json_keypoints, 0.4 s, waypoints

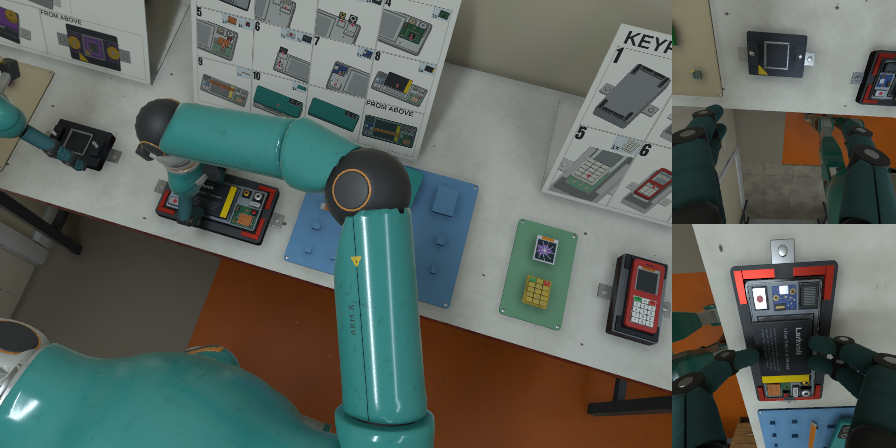R 419 146 888, 0 -2 -100, 100 -1 0, 49, tips 0 -34 132, 12 32 132, -12 32 133. L 380 393 990, 1 -1 -100, 0 -100 1, 126, tips 0 75 145, 12 -74 147, -12 -74 147. Base. Camera 134 -175 1794, 31 10 -94, 29 -96 -1
{"right": {"points": [419.4, 148.3, 1008.1, 384.9, 146.4, 888.1, 453.8, 145.7, 888.1], "thumb": [0.0, -34.0, 132.2], "index": [11.5, 32.0, 132.3], "middle": [-11.5, 32.1, 132.5]}, "left": {"points": [379.0, 393.7, 1110.2, 380.0, 319.5, 990.9, 379.9, 465.6, 989.6], "thumb": [0.0, 75.1, 145.4], "index": [11.5, -74.0, 146.6], "middle": [-11.5, -74.0, 146.5]}, "base": [0.0, 0.0, 0.000]}

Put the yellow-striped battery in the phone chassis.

{"right": {"points": [422.9, 148.0, 1001.3, 395.8, 145.9, 881.3, 450.1, 145.5, 881.4], "thumb": [0.0, -30.6, 131.3], "index": [11.5, 29.3, 131.5], "middle": [-11.5, 29.4, 131.7]}, "left": {"points": [378.9, 393.5, 1110.5, 379.9, 319.4, 991.1, 379.7, 465.5, 989.8]}, "base": [0.0, -0.1, 0.000]}
